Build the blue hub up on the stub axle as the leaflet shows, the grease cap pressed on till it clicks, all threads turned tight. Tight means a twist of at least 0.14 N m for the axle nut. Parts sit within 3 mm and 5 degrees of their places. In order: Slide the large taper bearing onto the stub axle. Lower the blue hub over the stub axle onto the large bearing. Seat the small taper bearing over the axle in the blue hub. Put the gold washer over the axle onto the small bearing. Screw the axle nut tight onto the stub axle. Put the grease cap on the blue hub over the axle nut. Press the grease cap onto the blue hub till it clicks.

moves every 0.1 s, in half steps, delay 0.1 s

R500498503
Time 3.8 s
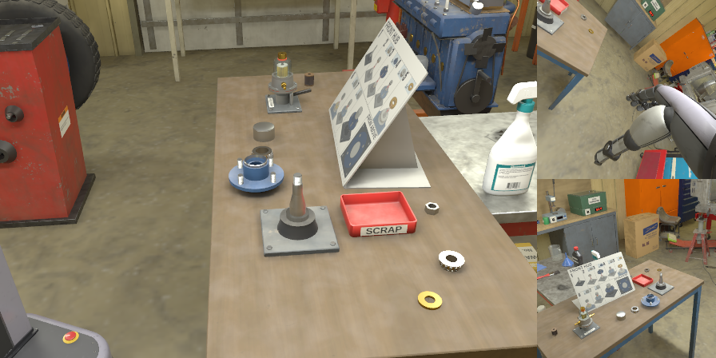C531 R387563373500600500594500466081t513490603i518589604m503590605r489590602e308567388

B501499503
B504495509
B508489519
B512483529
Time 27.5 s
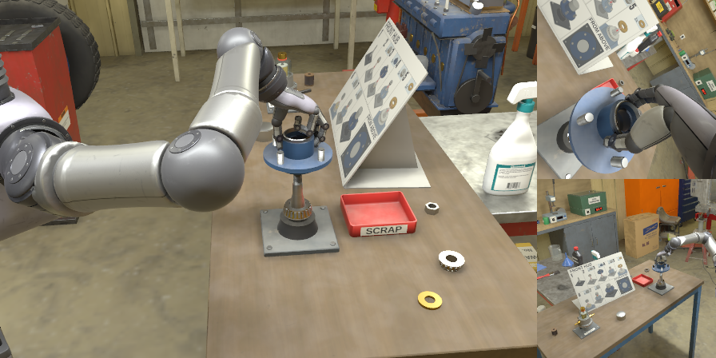C531 R509605454499600500597501526050t512509605i521570605m505571605r492536547e479571373

hold
hold
hold
hold
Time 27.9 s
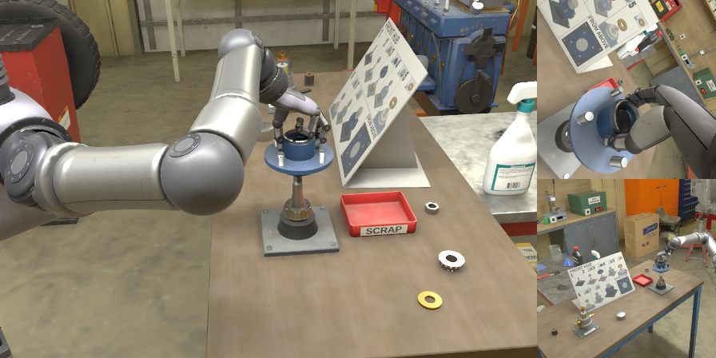C531 R509605454500600500597501525050t513509605i521571605m505571605r491537547e479572373

R493488501
hold
hold
R494488499
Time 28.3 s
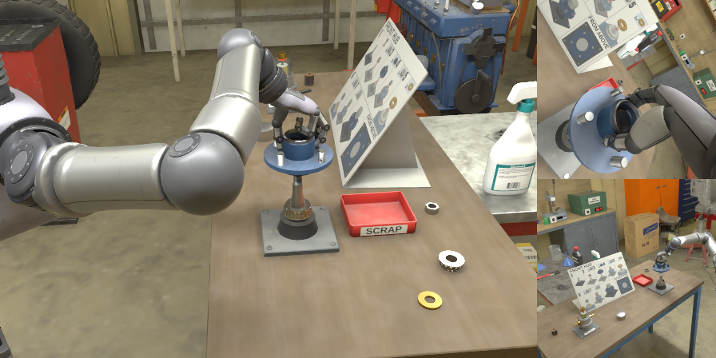C531 R509605454500600500597501525050t513509605i521571605m505571605r491537547e479572373

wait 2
R496496498503504503500
R496506498504510505500
R496524498504510505500
R496538501503506503500
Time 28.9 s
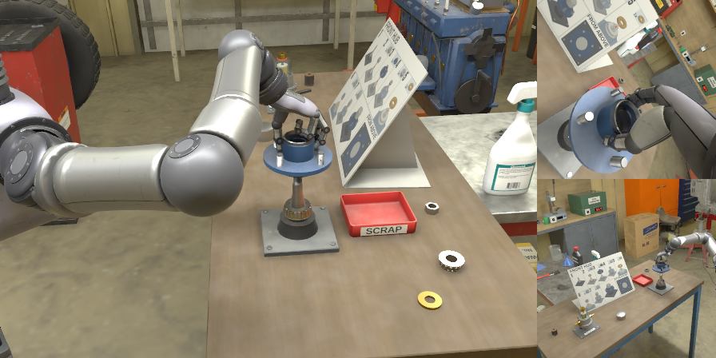C531 R509606454498600501597502522050t513509605i521571605m505571605r491537547e479572372

R496558501
R496572501
R496574498
R496564498
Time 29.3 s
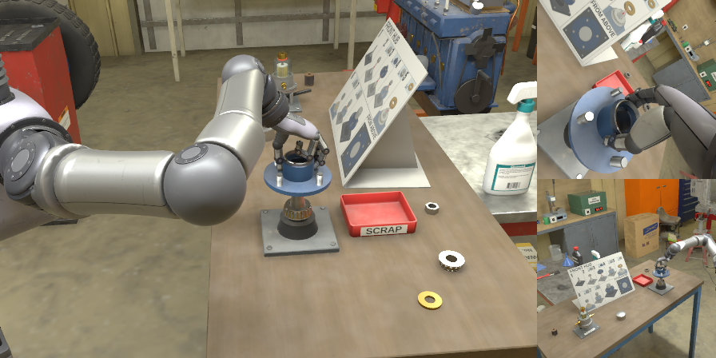C531 R509618454496600502598503521050t513509605i521571605m505571605r491537547e480575372

R494548499
R496536501
R496524501
R496516501
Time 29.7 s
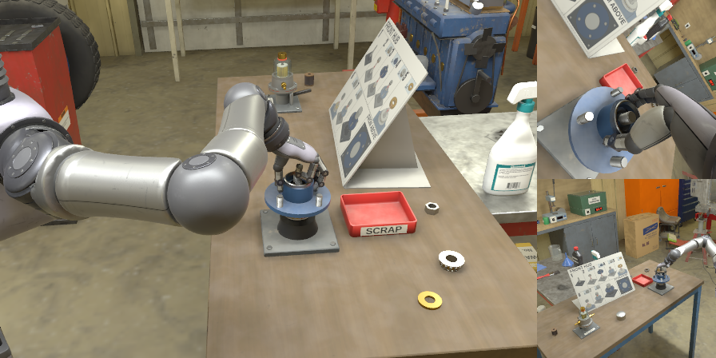C531 R509628454497600502598503521050t513509605i521571605m505571605r491537547e480578372

R496510501
R496506501
Rt505542486i497476495
hold
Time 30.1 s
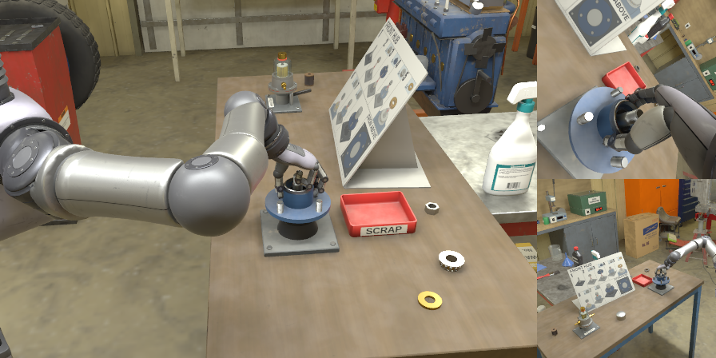C531 R509631454497600502598502521050t513509605i521571605m505571605r491537547e481578372

hold
hold
R497504500t503533492i498482497m500483496
R497502500t501512499i499494500m500494499
R497498500t500499500i500501500m500501500
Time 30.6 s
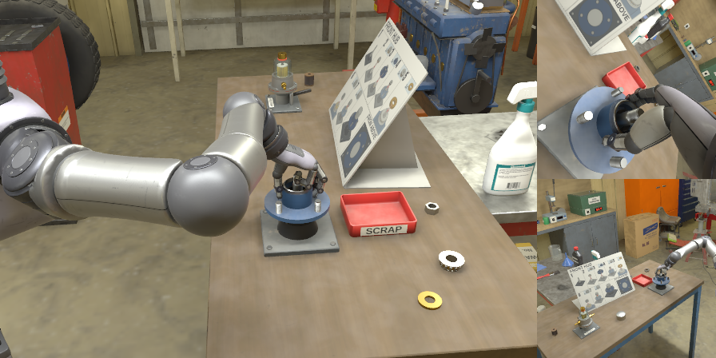C531 R509631454497600502598502521050t514508605i520570605m505571605r491537547e481579372

R498492501t500498500i500502500m500502500
R498478501t500497499i500503500m500503500
R498460501t500497499i500504500m500504500
R497434500t499488499i500511500m500511500r500499504
